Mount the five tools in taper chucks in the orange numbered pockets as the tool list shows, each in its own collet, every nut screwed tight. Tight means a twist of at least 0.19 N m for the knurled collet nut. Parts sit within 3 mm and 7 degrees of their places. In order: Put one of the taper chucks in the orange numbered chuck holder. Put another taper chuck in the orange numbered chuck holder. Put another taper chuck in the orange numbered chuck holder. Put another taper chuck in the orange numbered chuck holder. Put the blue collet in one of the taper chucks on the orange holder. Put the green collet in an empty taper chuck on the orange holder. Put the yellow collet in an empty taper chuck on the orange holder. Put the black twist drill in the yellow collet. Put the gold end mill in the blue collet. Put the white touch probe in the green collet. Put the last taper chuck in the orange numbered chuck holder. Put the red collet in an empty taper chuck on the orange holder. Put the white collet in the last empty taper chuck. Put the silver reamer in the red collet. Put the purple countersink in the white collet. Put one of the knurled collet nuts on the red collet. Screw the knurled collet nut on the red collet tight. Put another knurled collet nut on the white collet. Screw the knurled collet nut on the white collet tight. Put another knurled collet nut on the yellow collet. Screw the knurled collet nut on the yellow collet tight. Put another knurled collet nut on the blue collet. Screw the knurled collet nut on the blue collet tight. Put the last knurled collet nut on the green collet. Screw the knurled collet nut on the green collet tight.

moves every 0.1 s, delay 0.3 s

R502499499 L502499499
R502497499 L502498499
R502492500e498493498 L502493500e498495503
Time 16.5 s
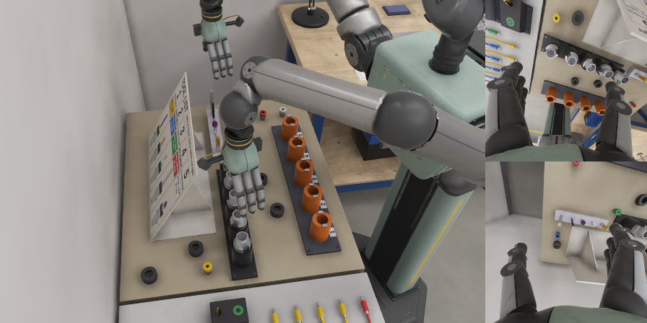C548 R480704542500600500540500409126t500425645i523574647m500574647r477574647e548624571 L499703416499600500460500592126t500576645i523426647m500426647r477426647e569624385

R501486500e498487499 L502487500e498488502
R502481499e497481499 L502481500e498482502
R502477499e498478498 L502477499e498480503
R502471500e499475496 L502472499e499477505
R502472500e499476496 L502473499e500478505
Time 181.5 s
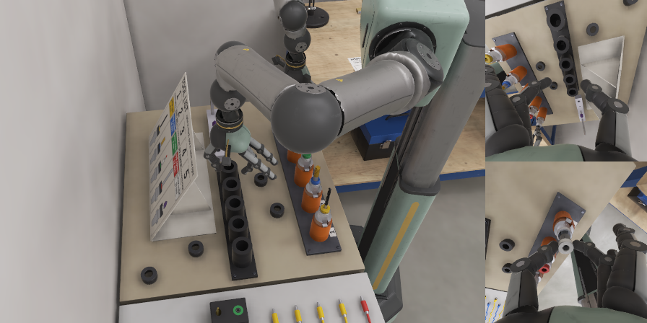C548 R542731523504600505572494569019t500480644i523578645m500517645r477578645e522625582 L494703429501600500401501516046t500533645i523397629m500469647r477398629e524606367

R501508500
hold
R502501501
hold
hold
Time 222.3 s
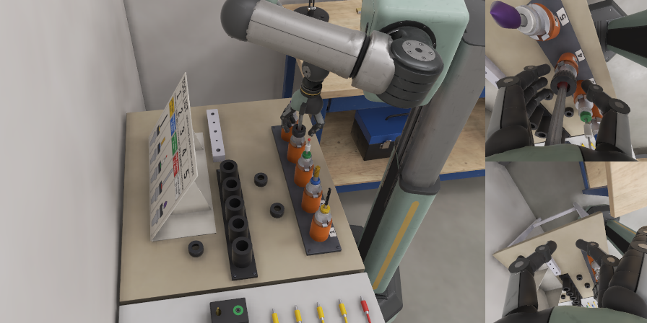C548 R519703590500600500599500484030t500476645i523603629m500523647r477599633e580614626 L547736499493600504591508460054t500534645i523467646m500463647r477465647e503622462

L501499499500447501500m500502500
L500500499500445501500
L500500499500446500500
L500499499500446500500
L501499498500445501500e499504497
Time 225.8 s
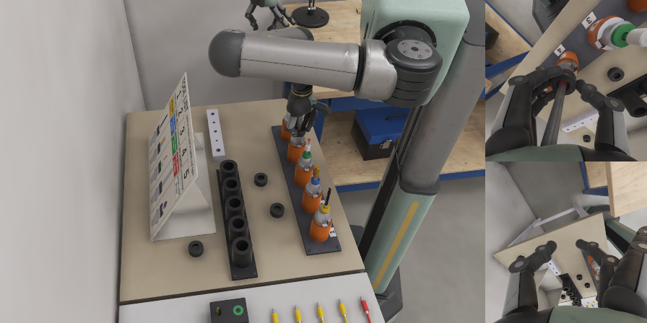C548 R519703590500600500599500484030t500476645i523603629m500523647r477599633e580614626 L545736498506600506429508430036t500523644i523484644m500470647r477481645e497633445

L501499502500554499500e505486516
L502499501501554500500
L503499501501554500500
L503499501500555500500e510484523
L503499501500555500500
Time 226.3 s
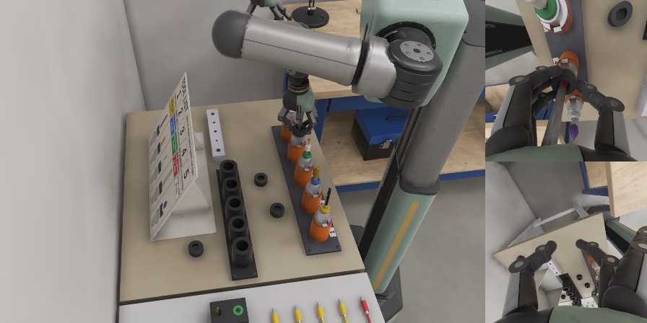C548 R519703590500600500599500484030t500476645i523603629m500523647r477599633e580614626 L545736499508600498403509525036t500523644i523484645m500470647r477481645e499626451

L503499500500554500500e509491518
L504499500500554500500e505500512
L504499499500554499500e502508507
L503499498501554499500e502507505
L503499498501555500500e500510502
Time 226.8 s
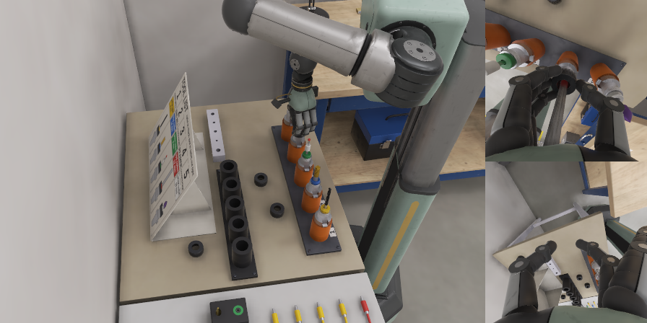C548 R519704590500600500599500484030t500476645i523603629m500523647r477599633e580614626 L546736500502600491472509596036t500523644i523484645m500470647r477481645e504619463

L503499498500555500500
L503499497500554500500e499504500
L503499497501555500500e497505496
L502499497500555499500
L501499497500554499500t500482493i500503498m500521494
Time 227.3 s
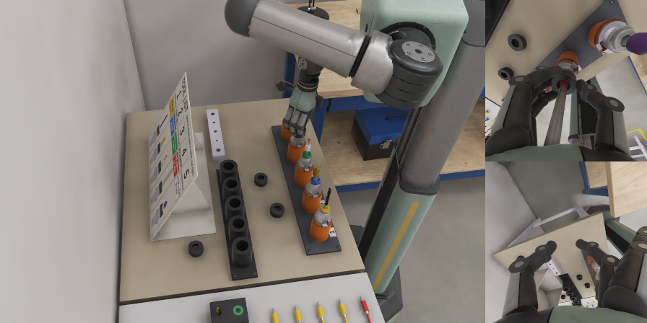C548 R519703590500600500599500484030t500476645i523603629m500523647r477599633e580614626 L547736500494600493568509573036t500523644i523484645m500470647r477481645e505622466

L501499497500553500500t500484494m500518495r500506498
L500499497500544500500t500493498i500501499m500507498r500502499
L500499498500532500500t500501500i500499501m500499500r500499500
L500499499501517499500
L500499499i500498501m500499500r500499500
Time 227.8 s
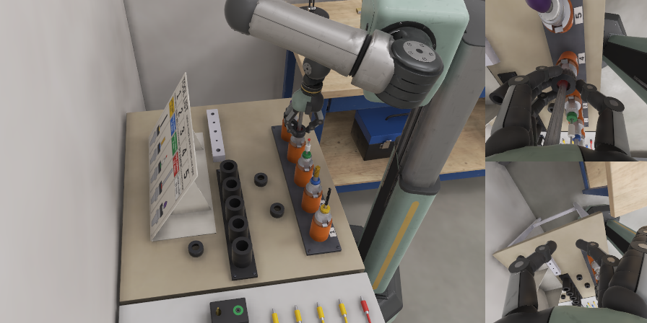C548 R519703590500600500599500484030t500476645i523603629m500523647r477599633e580614626 L547736499491600502596509475036t500524644i523485644m500470647r477481645e505619465

L500499499500501500500t500500499i500498500m500499500r500499500
Lt500501499i500497500m500497500r500497500
Lt500505500i500492501m500494500r500491501
L501499499500498500500t500509500i500486501m500493500r500489501
L500498499500488500500t500510501i500487501m500495500r500490501
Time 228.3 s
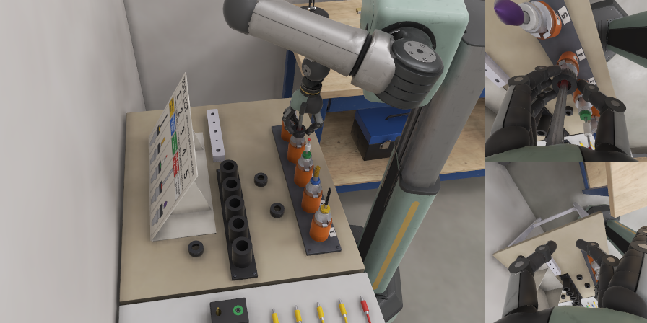C548 R519703590500600500599500484030t500476645i523603629m500523647r477599633e580614626 L547736499492600503591508460041t500527644i523483645m500469647r477479645e504619464

L498497500500476500500t500506501i500490501m500499500
L499497500500462500500t500502501m500501500
L501498499500451501500m500503499r500498500
L501500499500446501500t500499500m500503500
L501500499500444501500m500503500
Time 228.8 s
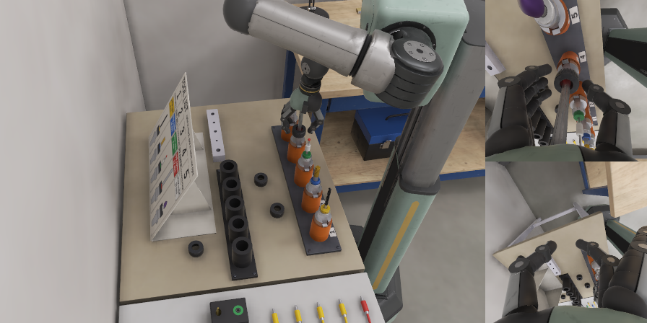C548 R519703590500600500599500484030t500476645i523603629m500523647r477599633e580614626 L546735499492600501598508485055t500536645i523468646m500463647r477468646e504619464

L501499499500444500500
L500499499500445500500e496509493
L500500498500446501500
L501500498500446501500
L501500499500445500500
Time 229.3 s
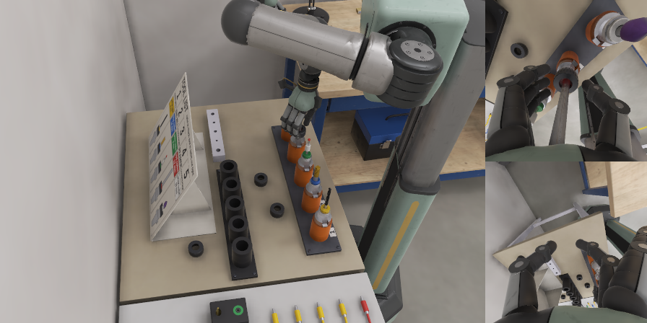C548 R519703590500600500599500484030t500476645i523603629m500523647r477599633e580614626 L546735499495600494563508577051t500535645i523467647m500466647r477467646e503625463

L501499499500445500500e496502489
L501499498499446501500e496496492
Re499502500 L501499499500445501500
L501500499500445500500
L500500498500445500500
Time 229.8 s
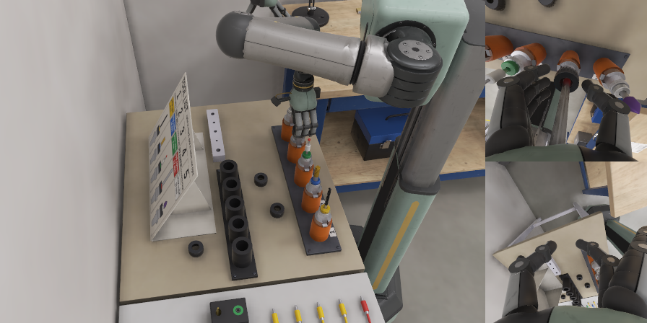C548 R519703590500600500599500484030t500476645i523603629m500523647r477599633e580614626 L546735499503600492466508594051t500535645i523467647m500467647r477467646e500630457

L500499498500445500500e496510484
L501500498500445500500
L502500499500445501500
L502499499500446501500e499499494
L501499499500445500500e499495495
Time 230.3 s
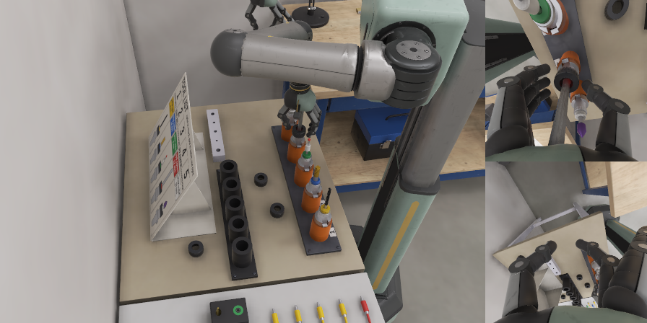C548 R519703590500600500599500484030t500476645i523603629m500523647r477599633e580614626 L546735499509600499402509516051t500535645i523467647m500467647r477467646e498635448

L501500499500446500500
L502501498500445500500e500509496
L501501498500446500500t500498500i500501500m500502500r500501500e501495504
L501501498500456500500t500495500i500505500m500505500r500505500
L501500497500469500500t500491500i500508500m500508500r500508500
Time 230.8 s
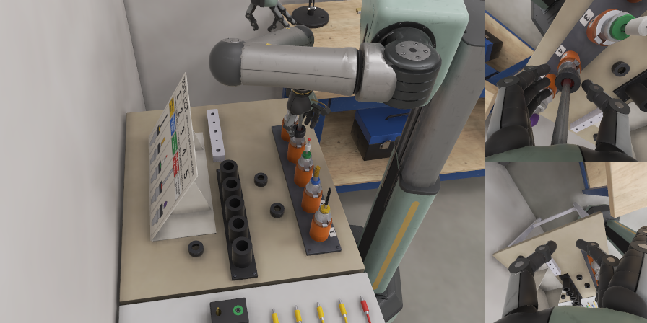C548 R519704590500600500599500484030t500476645i523603629m500523647r477599633e580615626 L546735499505600507436509424051t500535645i523467647m500467647r477467646e497637443

L502500497500484500500t500489500i500511500m500511500r500511500
Lt500488500i500512500m500512500r500512500
Lt500497499i500501500m500502500r500500499
L501499499500500500500t500489496i500502499m500506498r500501499
Lt500482492i500504497m500511495r500504497
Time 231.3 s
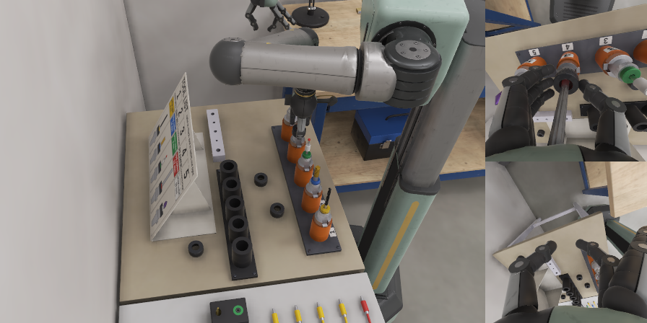C548 R519704590500600500599500484030t500476645i523603629m500523647r477599633e580614626 L546736499501600509491509401038t500528645i523476647m500473647r477475646e497638444

L501500499500501500500t500479492i500507497m500513496r500507498
L500500499500512500500t500479492i500509497m500518495r500509498e500494500
L500500499500525500500i500506499m500520495
L500499499500538500500m500521494
L500499500500549500500i500503499
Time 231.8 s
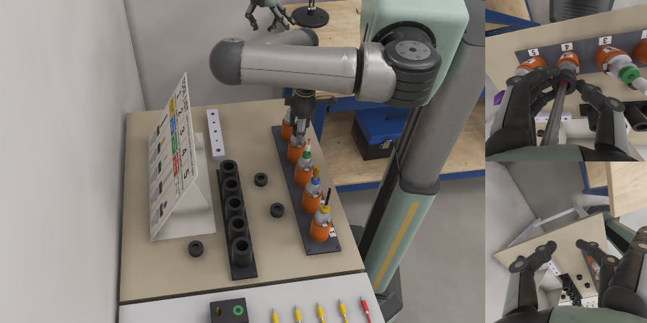C548 R519703590500600500599500484030t500476645i523603629m500523647r477599633e580614626 L546736498502600508483508402035t500523644i523483644m500471647r477481644e497637445

L500500500501554500500e500488503
L500499501501555499500
L500499501500555500500
L501499502500554500500
L501499502500555500500e506486519
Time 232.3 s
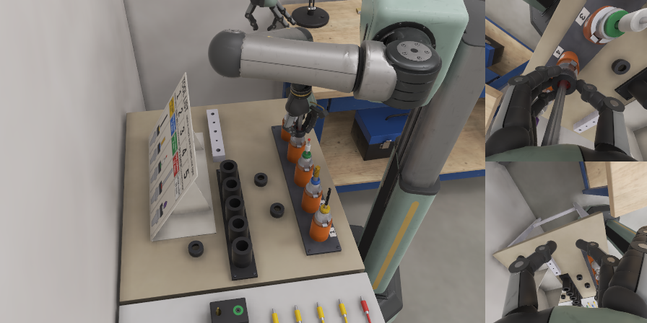C548 R519703590500600500599500484030t500476645i523603629m500523647r477599633e580614626 L545736498507600505418509443035t500523644i523484644m500471647r477482645e497633445

L502499501500555500500
L502499501500556500500
L502499501500555499500e508485520
L503499500501555499500
L503499500501555500500
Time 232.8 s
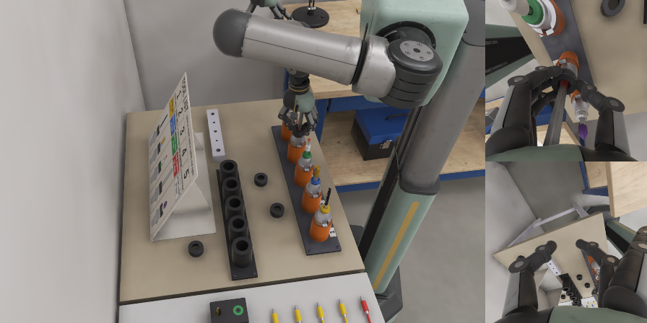C548 R519703590500600500599500484030t500476645i523603629m500523647r477599633e580614626 L545736499508600496409508542035t500523644i523484644m500471647r477482645e499626453

L503499500501555500500e507496514
L503499500500555500500e504501510
L504499499500555500500e501506506
L503499498501554500500e500510502
L503499498501555500500e499508500
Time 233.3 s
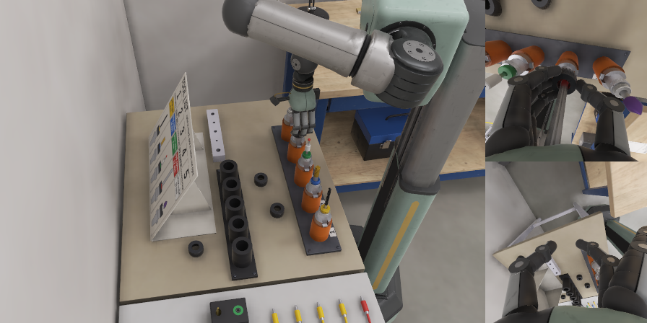C548 R519704590500600500599500484030t500476645i523603629m500523647r477599633e580614626 L546736500501600491492509599035t500523644i523484644m500471647r477482645e504620463

L503499498500555500500
L502499497500556500500e499502499
L502499497500555499500e496504493
L501499497500554499500
L501499497501554500500t500485496m500517496r500504499
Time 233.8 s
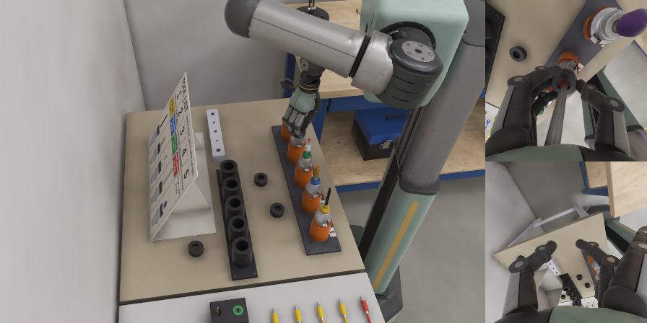C548 R519703590500600500599500484030t500476645i523603629m500523647r477599633e580614626 L547736500493600495582509557035t500523644i523484644m500471647r477482645e505622466

L501499498501544500500t500494499i500501500m500507499r500501500
L501499498500530499500t500500499i500499500m500499500r500499500
L501499499500516499500t500500499
L501499499500506500500t500500499i500499500m500499500r500499500
Lt500500499i500499500m500499500r500499500
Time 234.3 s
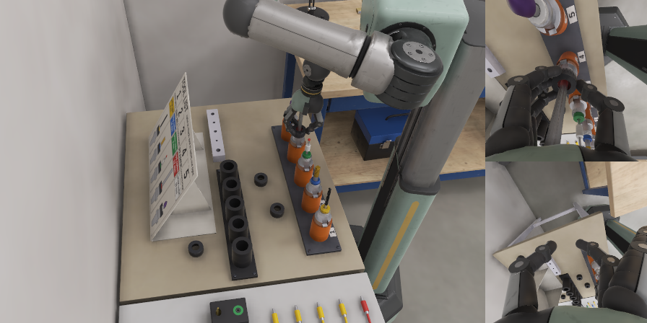C548 R519703590500600500599500485030t500476645i523603629m500523647r477599633e580615626 L547736499492600503593509465037t500525644i523484644m500470647r477482645e504621463

Lt500502500i500497500m500498500r500497500
Lt500507501i500489501m500494500r500489501
L500499499500498500500t500510501i500486502m500493500r500484501
L499498500500487500500t500508501m500496500r500485501
L498497500500475500500i500493501m500499499r500493500
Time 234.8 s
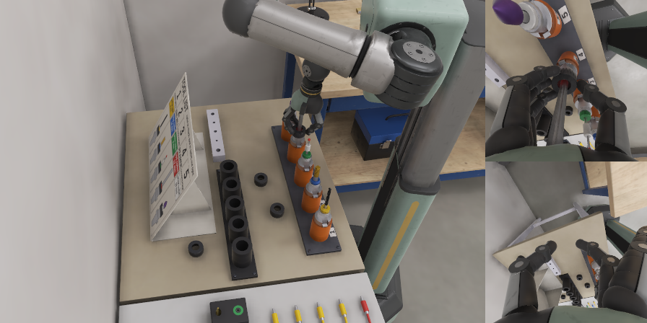C548 R519704590500600500599500484030t500476645i523603629m500523647r477599633e580615626 L547736499492600503591509460041t500527644i523481644m500468647r477479645e504620463

L499497500500462500500i500496500m500502499r500499500
L500499499500452501500i500498500
L501500499500449501500m500502500
L501500499500448500500
L501499499500447500500
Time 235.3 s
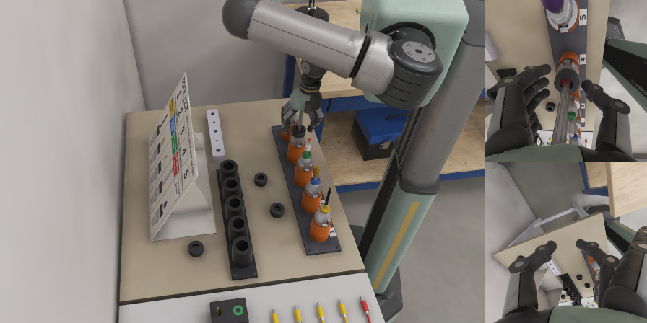C548 R519703590500600500599500484030t500476645i523603629m500523647r477599633e580615626 L546735499492600500600508505053t500535645i523468646m500464646r477466646e504621463

L500499499500447501500m500501500
L500500498499448501500
L501500499500447500500e495509490
L501499499500448500500e498496494
L501499499500448501500
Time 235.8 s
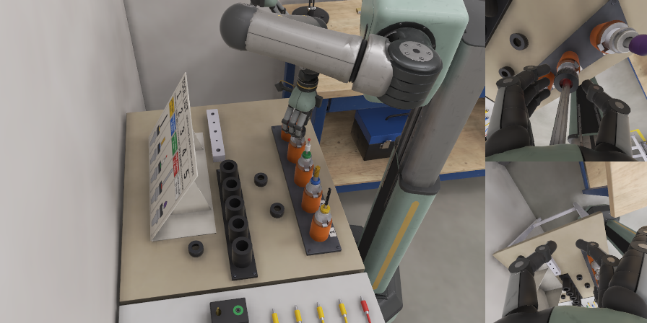C548 R519703590500600500599500484030t500476645i523603629m500523647r477599633e580615626 L546735499496600493550509586051t500535645i523467646m500466646r477466646e502628462

Re499501500 L501500498500447501500e495506488
L501500498500448500500
L501499498500448500500
L500499499500447501500
L501500499500448501500e496502487
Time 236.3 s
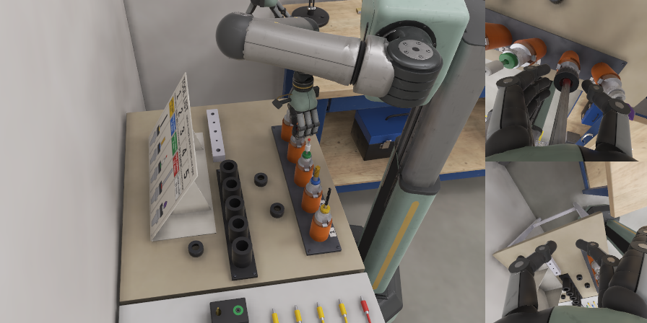C548 R519704590500600500599500484030t500476645i523603629m500523647r477599633e580614626 L546735499504600493454508588051t500535645i523467646m500466646r477466646e500630457

L501500498500448500500e497496490
L501499499500447500500
L501499499500448500500
L501500498500447500500
L501500498500447500500e499511490
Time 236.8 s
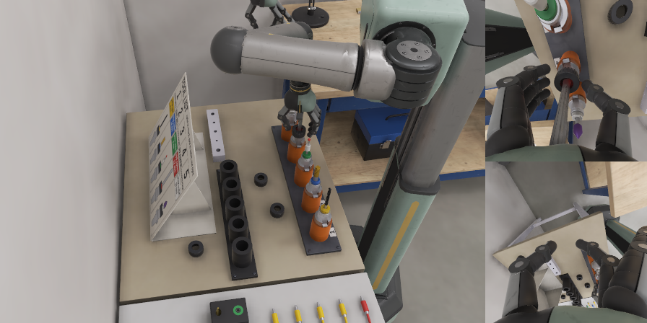C548 R519703590500600500599500484030t500476645i523603629m500523647r477599633e580615626 L546735499508600499401508509051t500535645i523467646m500466646r477466646e498633449

L502499498500448500500e500498498
L502499499500448501500e500492504
L502501499499448501500
L501502499500449500500t500498500i500501500m500502500r500501500e502505504
L501501498500460500500t500495500i500505500m500505500r500505500e501493507
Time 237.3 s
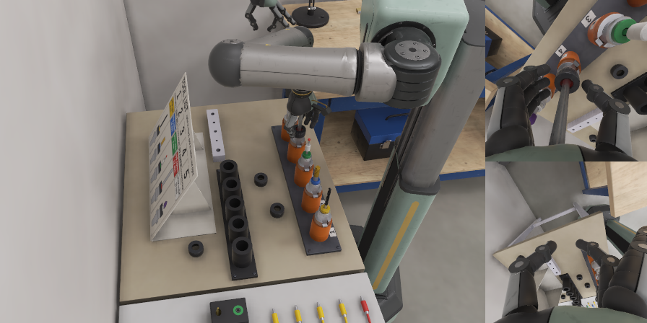C548 R519703590500600500599500484030t500476645i523603629m500523647r477599633e580614626 L546735499505600507439509421051t500535645i523467646m500466646r477466646e497638443

L501500497500472500500t500491500i500508500m500508500r500508500e501488508
L501499497500485500500t500489500i500511500m500511500r500511500
Lt500488500i500511500m500512500r500511500
Lt500499500i500499501m500501500r500499501
Lt500492497i500500499m500504498r500499499
